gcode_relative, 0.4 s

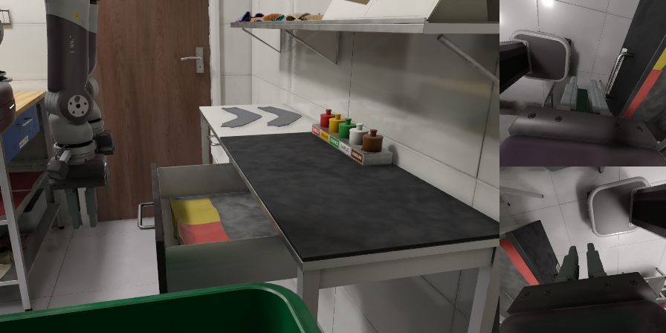R 278 -44 853, 1 0 -100, -100 1 -1, 20. L 284 165 850, 7 -1 -100, 100 -1 7, 23. Base. Camera 415 -855 1208, 21 93 -31, 97 -22 0

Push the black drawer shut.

T2 G91 G1 X17.2 Y-3.0 Z-18.1 A-1.0 B-13.1 C0.1 S25.6
